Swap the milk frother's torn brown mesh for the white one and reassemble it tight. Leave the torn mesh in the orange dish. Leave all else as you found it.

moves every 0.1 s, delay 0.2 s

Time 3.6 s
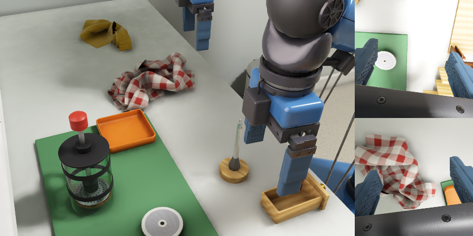C537 R513604462500600500527500404094e581567499 L535595347500600500527500404094e600560387

hold
R513503499500498500500
R532507498500495499500
R544510497501493498500
R546510497501492498500
R546510497501492498500
R546511497501492498500
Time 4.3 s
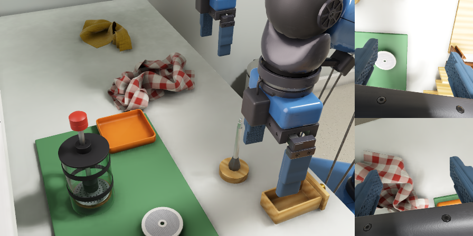C537 R528608460502600501535500406094e589570502 L535595347500600500527500404094e599560387

R545511497500492498500
R545511497500492498500
R546511497501492498500
R546510497501492498500
R533507498500495498500
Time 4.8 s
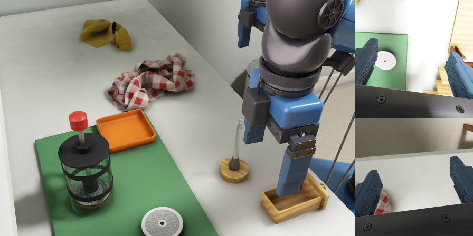C537 R553614458504600503549500413094e605574510 L535595347500600500527500404094e600560387

R514503499
R502501500
hold
R499500500
hold
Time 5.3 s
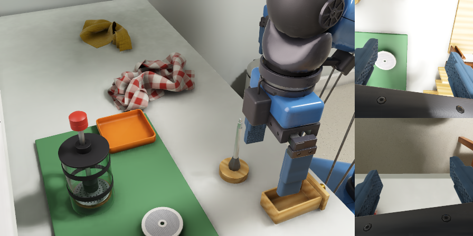C537 R564616458506600504555500416094e611575516 L535595347500600500527500404094e600560387

hold
R500499500
hold
hold
hold
B502500501
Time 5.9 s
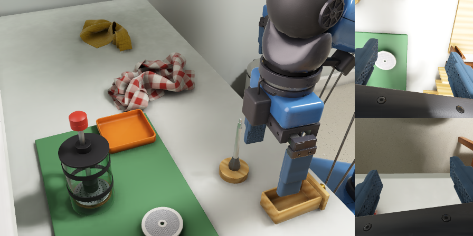C537 R564616458506600504554500416094e611575516 L535595347500600500527500404094e600560387

B507498504
B514496508
B521495512
L497501500 B527494514
R498501499 B530493516
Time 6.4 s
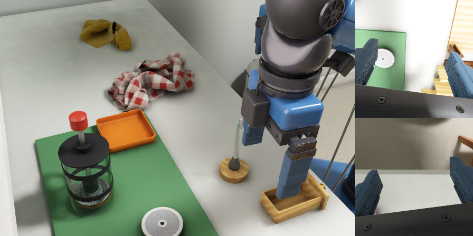C537 R561616456506600504556500417094e607575515 L533594345500600500529500404094e598560387

B532492518
B533492518
B532493518
B529494517
B525494514
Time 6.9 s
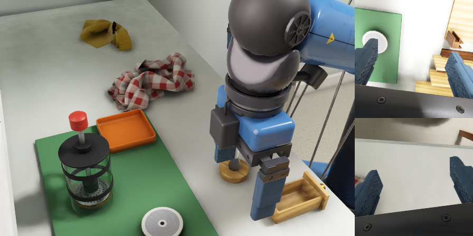C537 R543616449506600504561500421094e587575511 L523595337500600500535500406094e586560383

B521495511
B515497508
B507498505
hold
hold
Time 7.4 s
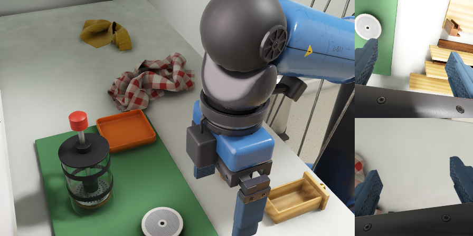C537 R532617444506600504565500424094e572575507 L517595331500600500539500408094e577560379

hold
hold
hold
hold
hold
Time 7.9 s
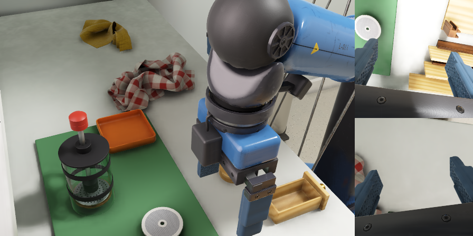C537 R533616444505600504565500424094e572575507 L518595331500600500539500408094e577560379

hold
hold
R485488484495497504500 L492498506500505506500
R470477468491494509500 L482497511501510513500
R464473463490494510500 L479496512501511515500
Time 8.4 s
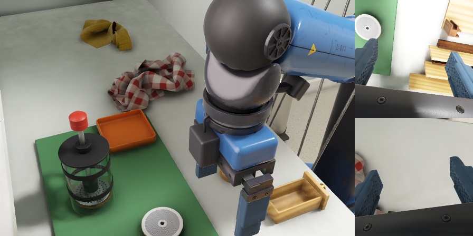C537 R532616443505600504565500424094e571575507 L517595331499600500538500408094e577560379

R465473463489494510500 L479496513501511515500
R465472463489494510500 L480495513501511515500
R466472463489494510500 L481495514501511515500
R466472463489493511500 L481495514501511515500
R466472463490494510500 L480494513501511515500
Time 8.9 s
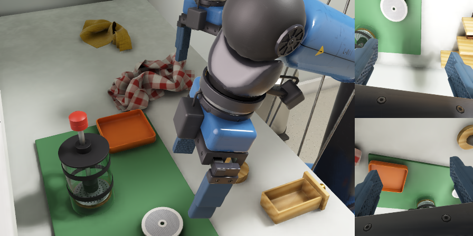C537 R512601423487598483574498433094e563573495 L506592338472596505516510402094e581563382

R466472464492495508500 L480495513502511515500
R466473464494496506500 L480495514502511515500
R467473465496498503500 L481496514501511515500
R468472466 L481496514501511515500
R469473466 L481496515501511514500
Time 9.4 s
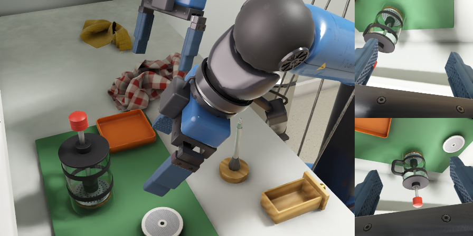C537 R493585402475591467580500441094e552568481 L495590346448584516491514401094e584565384

R469473466 L481496515501511515500
R468473467 L481497515501511515500
R468473467 L481497515501511515500
R468472466 L481497516501511515500
R470474469 L481498516501511515500
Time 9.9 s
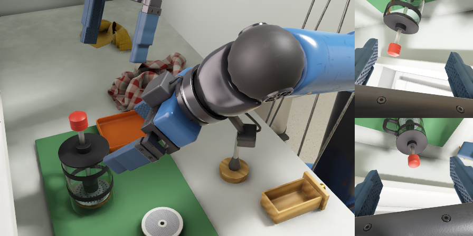C537 R475570383475591466581500441094e536553462 L484588354432566531467510406094e585566385

R482484481 L481498516501511515500
R495495494 L483498515501510513500
L491498510501506508500
hold
hold
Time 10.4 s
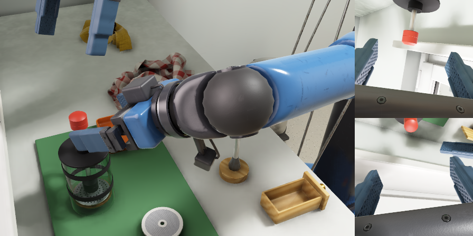C537 R465562372475591466581500441094e526537451 L474587362424546546448500415094e582565384

hold
hold
hold
L500500500
R500500500
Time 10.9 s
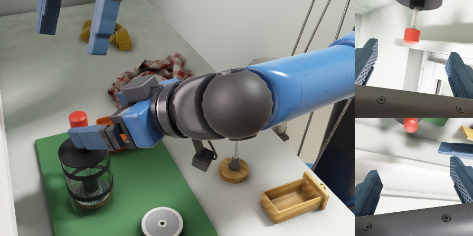C537 R465562373475591466581500441094e526537451 L474587363424545547447500415094e582564384

hold
R500500500
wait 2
R500502501 L500502500
R500507501e500508500 L500507500e500508500
R500514500e500516500 L500514501e500517500
R500521500e500521500 L500521500e500521500
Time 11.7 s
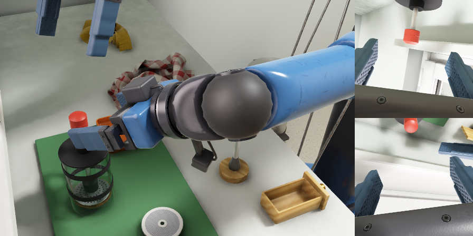C537 R465562373475591466581500441094e526537451 L474587363424545547447500415094e582564384

R500526500e501522501 L500526500e500521500
R500525500e501522501 L500525500e500520500
R500520500e500520500 L500521500e500520500
R500518500e500520499 L500518500e500520500
R501519500e500521500 L500519500e500521500
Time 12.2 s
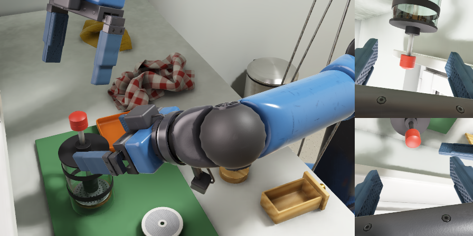C537 R465574373475591466581500441094e527548452 L474598363424546547447500415094e582575384

R500520500e500521500 L500520500e500521500
R500519500e500520500 L500519500e500521500
R500513500e499518499 L500514500e500521500
R500505500
L501500501
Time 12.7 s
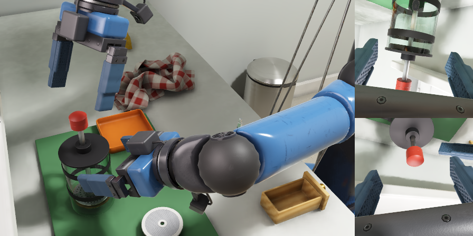C537 R465586373475591466581500441094e527560451 L474610363424545547447500415094e582586384

R501499501
hold
hold
R497516494500500500460 L484512512
R494531489500500500460 L469523522
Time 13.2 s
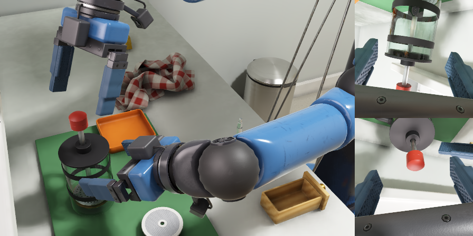C537 R465587373475591466581500441094e526562451 L474612363424545547447500415094e582589384

R493532489500500500460 L472520520
R494526491500500500460 L482511512
R496518493500500501468 L492504505
R498511495
R500506498
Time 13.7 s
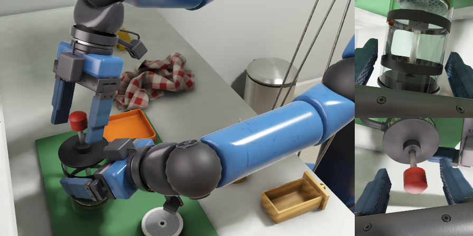C537 R462600368475591466581500441061e526560450 L463620371424546547447500415094e575587385

hold
hold
R500500501500500499475 L500500501500500500477
hold
R500499500
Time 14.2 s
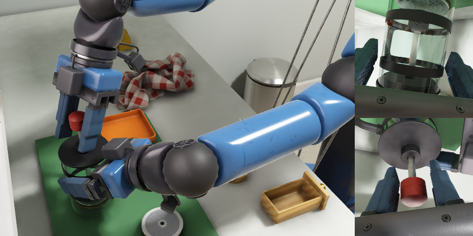C537 R461603367474591466581501441044e526559449 L463620371424545547447500415094e575587385

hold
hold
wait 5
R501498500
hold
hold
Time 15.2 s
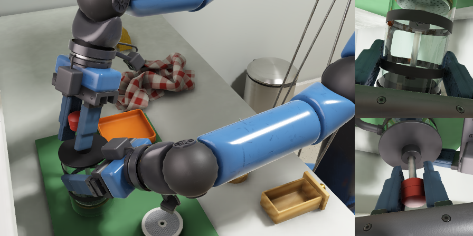C537 R461603367475591466581500441028e525559449 L463620371424545547447500415080e575587385

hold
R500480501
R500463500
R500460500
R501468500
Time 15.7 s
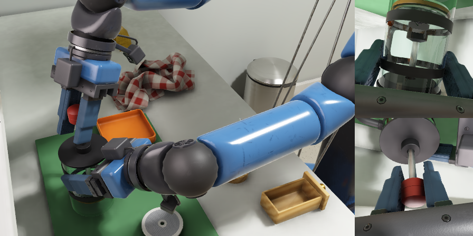C537 R461597367475591466581500441029e525559449 L463620371424545547447500415080e575587385

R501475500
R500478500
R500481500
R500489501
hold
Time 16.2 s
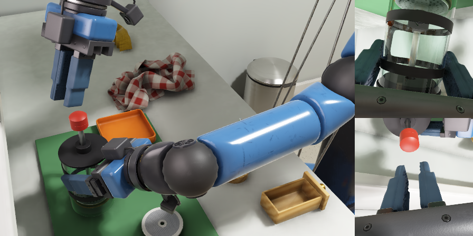C537 R462582367475591466581500441019e523554447 L463620371424545547447500415080e575587385

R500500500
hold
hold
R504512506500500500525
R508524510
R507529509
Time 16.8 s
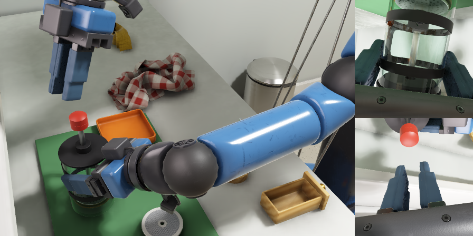C537 R462580367475591466581500441019e523553446 L463620371424545547447500415080e575587385

R503529504
R498531498
R494530492
R494523492
R496514494
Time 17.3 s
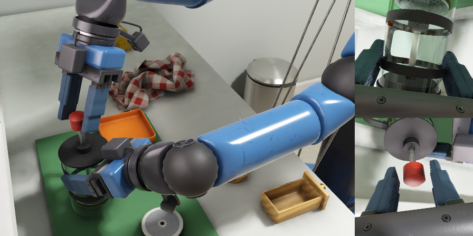C537 R463597369475591466581500441044e526561450 L463620371424545547447500415080e575587385

R499506498
R500501500
hold
R500499500500500501475
hold
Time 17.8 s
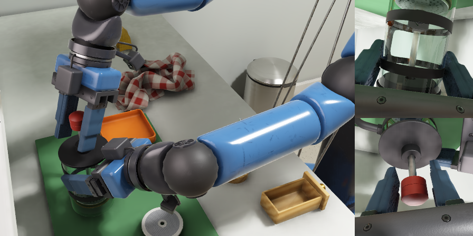C537 R461603367475591466581500441044e525559449 L463620371424545547447500415080e575587385

hold
hold
hold
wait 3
R500480500
R500462500
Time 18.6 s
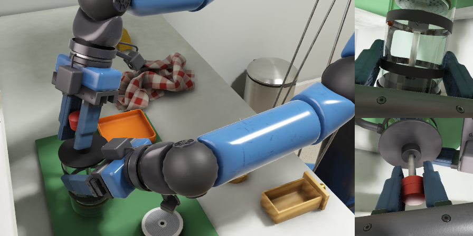C537 R461603367475591466581501441027e525559449 L463620371424545547447500415080e575587385

R501461500
R501471500
R500480500
R500484500
R500485500
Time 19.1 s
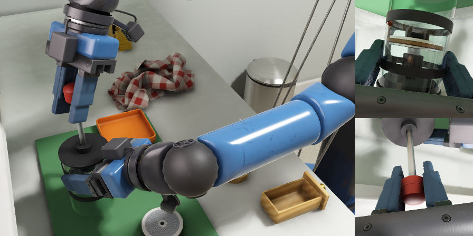C537 R461589367474591466580501441027e524556448 L463620371424545547447500415080e575587385

R501481500
R501480501
R501478501
R500475500
R501477500
